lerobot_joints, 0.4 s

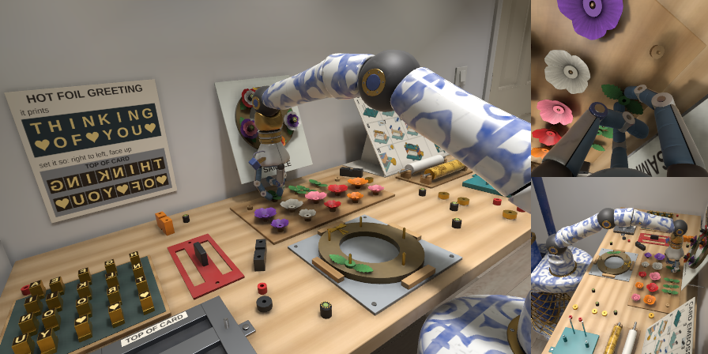R joints -6 52 4 50 -3 78 9, 665 78 31, -1 0 -100, 100 1 -1, 26, tips 0 29 102, 15 8 147, -15 8 146. Torso joints 428. Base. Camera 6 460 344, 83 -45 -32, -50 -86 -9
{"j1.pos": -5.6, "j2.pos": 52.2, "j3.pos": 4.0, "j4.pos": 50.2, "j5.pos": -3.4, "j6.pos": 78.3, "j7.pos": 8.5, "grip.pos": 18, "thumb_x.pos": 0.0, "thumb_y.pos": 28.8, "thumb_z.pos": 102.2, "index_x.pos": 15.1, "index_y.pos": 8.2, "index_z.pos": 146.7, "middle_x.pos": -14.7, "middle_y.pos": 7.7, "middle_z.pos": 146.4, "t1.pos": 427.7, "forward.pos": 0.0, "left.pos": 0.0, "turn_left.pos": 0.0}

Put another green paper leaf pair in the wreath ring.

{"j1.pos": -4.2, "j2.pos": 39.1, "j3.pos": 5.4, "j4.pos": 69.3, "j5.pos": -4.1, "j6.pos": 72.4, "j7.pos": 2.8, "grip.pos": 8, "thumb_x.pos": 0.0, "thumb_y.pos": 28.7, "thumb_z.pos": 102.3, "index_x.pos": 9.8, "index_y.pos": 6.8, "index_z.pos": 144.8, "middle_x.pos": -10.0, "middle_y.pos": 7.9, "middle_z.pos": 144.7, "t1.pos": 427.7, "forward.pos": -0.1, "left.pos": 0.0, "turn_left.pos": 0.0}
